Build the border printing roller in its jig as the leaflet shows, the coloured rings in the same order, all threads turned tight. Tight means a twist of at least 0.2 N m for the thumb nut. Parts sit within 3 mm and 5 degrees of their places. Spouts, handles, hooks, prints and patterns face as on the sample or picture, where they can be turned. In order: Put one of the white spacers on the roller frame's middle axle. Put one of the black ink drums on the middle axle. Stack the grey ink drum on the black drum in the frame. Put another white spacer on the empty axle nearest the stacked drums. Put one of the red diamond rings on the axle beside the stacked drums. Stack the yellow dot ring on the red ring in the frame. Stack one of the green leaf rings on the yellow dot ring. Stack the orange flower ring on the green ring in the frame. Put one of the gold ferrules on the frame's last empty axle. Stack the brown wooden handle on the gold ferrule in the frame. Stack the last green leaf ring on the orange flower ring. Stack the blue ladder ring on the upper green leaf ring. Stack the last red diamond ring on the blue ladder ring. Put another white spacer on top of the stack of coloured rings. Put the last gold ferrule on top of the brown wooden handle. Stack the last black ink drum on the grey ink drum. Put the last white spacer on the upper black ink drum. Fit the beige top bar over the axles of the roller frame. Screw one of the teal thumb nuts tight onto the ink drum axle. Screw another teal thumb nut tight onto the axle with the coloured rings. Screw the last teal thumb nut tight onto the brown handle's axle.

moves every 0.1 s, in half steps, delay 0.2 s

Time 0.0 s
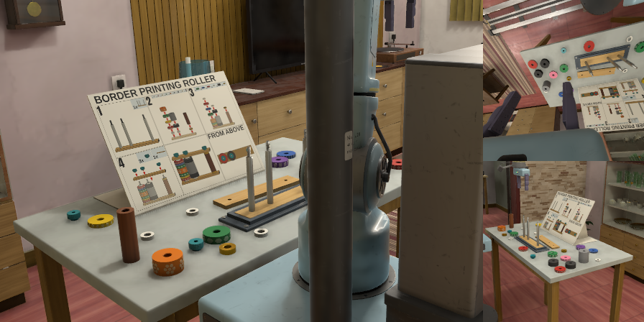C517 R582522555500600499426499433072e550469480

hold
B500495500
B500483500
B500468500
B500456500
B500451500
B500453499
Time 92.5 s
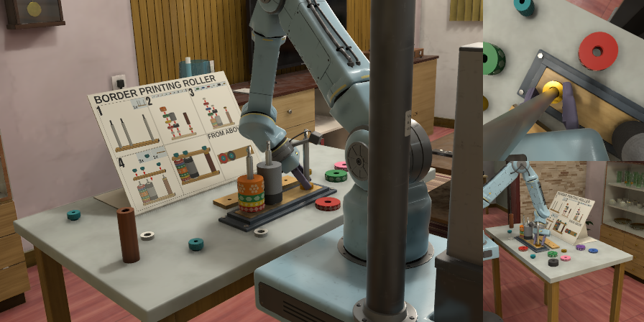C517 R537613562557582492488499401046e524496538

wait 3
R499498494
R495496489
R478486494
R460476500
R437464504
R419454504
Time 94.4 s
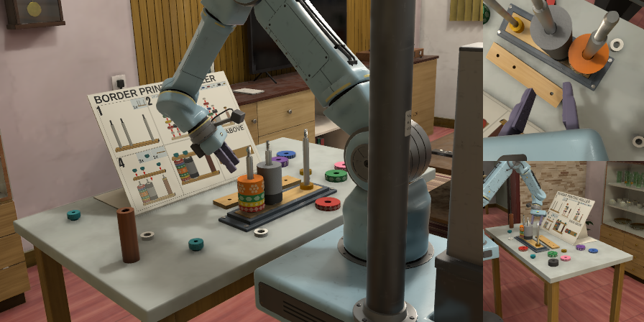C517 R490594542557582493488500401046e507491518

R431488421
R429486423
R426484429
R424482429
R424480429
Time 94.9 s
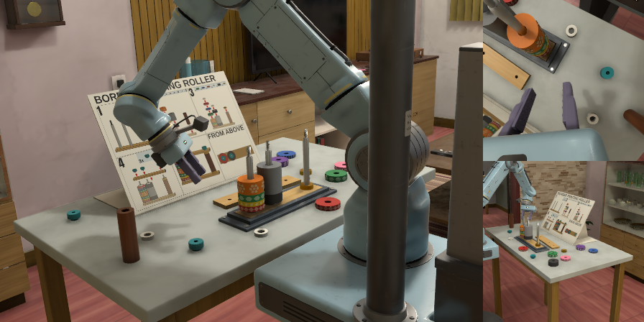C517 R471591520557582493488500401046e498493509

R426480429
R426482431
R424484431
R434488435
R445494445
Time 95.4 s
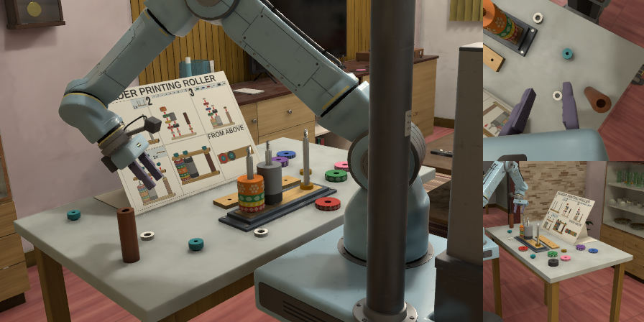C517 R450586501557582493488500401046e487500499

R459500462
R474504475
R485504485
R491504489
R496504496
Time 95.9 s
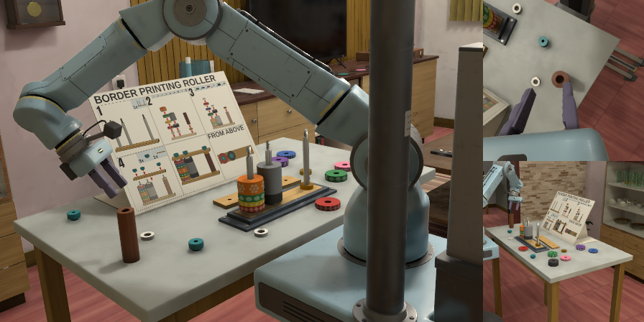C517 R438585489557582493488500401046e481505494

hold
hold
hold
hold
R508514499500500500497
R518530498e503502512
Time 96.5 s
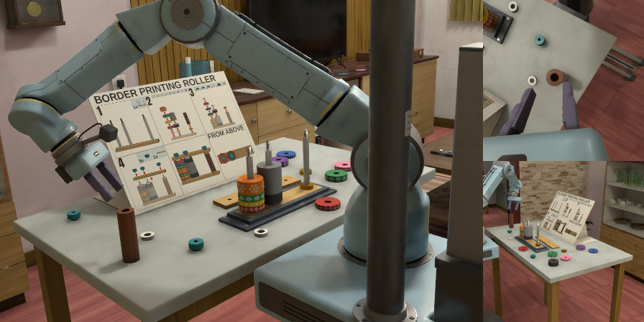C517 R437586488557582493488500401046e480506493

R520540498
R518540498
R512534497
R508524499
R504514500
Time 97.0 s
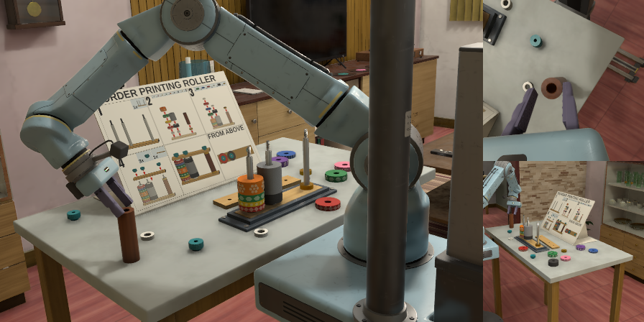C517 R441595487557582493488500401043e480507496

hold
hold
hold
R500500500500500500486
hold
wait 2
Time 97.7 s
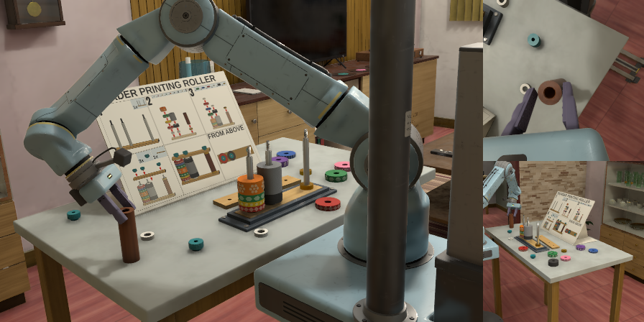C517 R442597487557582493488500401040e479508496

hold
hold
R509484507500500500496
R521468516
R537454536
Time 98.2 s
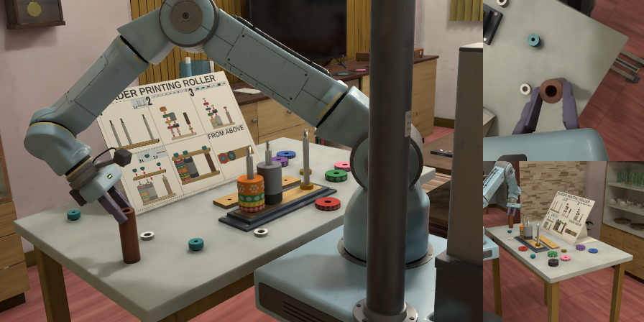C517 R443596488557582493488500401031e480507496

R549448551
R556448562
R562450568
R562452570
R564452570
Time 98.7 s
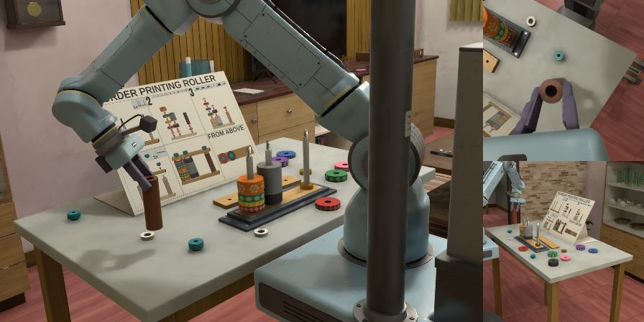C517 R456582502557582492488499401031e494494501

R564456568
R566456568
R570456565
R571456561
R573454561
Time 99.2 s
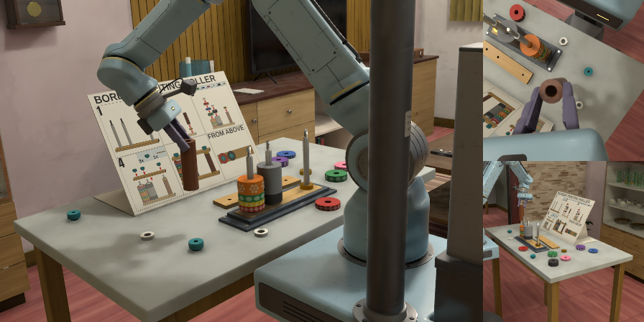C517 R474570521557582492488499401031e510483504

R575456559
R575458557
R577456557
R577458556
R579460556
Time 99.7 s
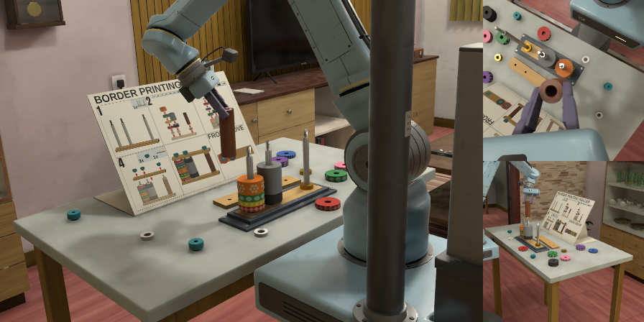C517 R495558538557582492488499401031e526475503

R581464556
R581468554
R576476547
R567486538
R548496525
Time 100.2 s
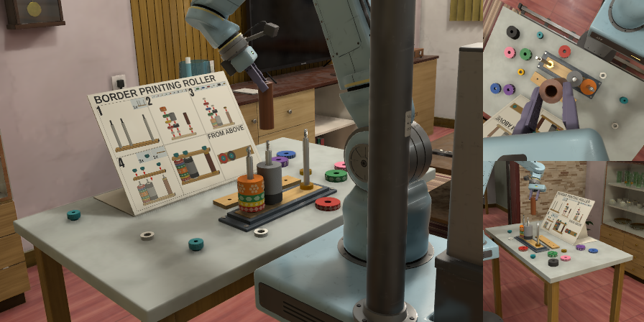C517 R517549552557582492488499401031e537471502

R531504517
R517506510
R512504505
R506502501
hold
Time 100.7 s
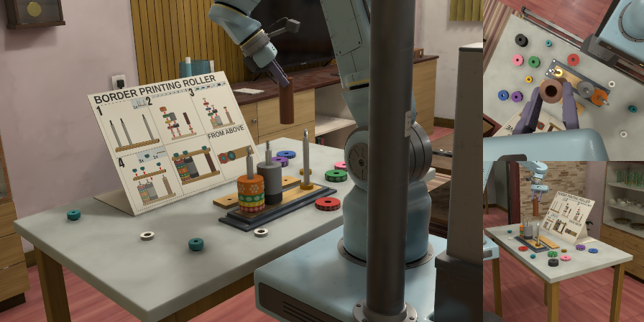C517 R525549557557582492488499401031e540471502

hold
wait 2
R515500509
R532502519
R544508524
R546514524
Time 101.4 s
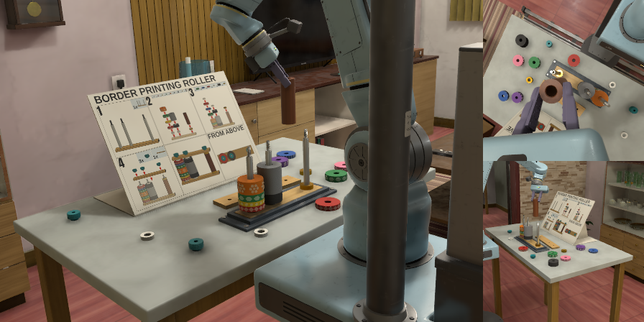C517 R528549558557582492488499401031e541470502

R532524519
R515532509
R506536503
R502534500
R500534500
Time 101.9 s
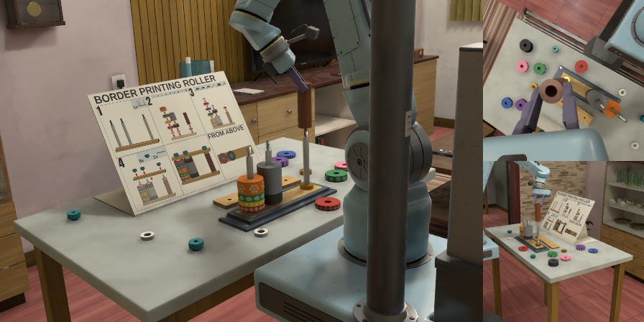C517 R536556562557582492488499401031e541472506

R498538500
R498552500
R500566500
R500574500
R500576500
